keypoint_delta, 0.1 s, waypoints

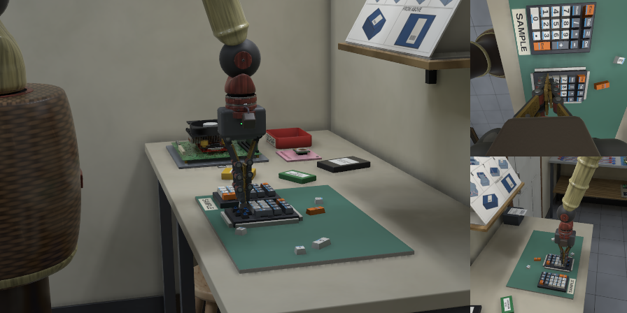R 4 425 1504, 0 100 0, 98 0 21, 0. Base. Camera 483, -1 23 97, 100 3 0

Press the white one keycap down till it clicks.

R499499500496500499505500501 B501500500
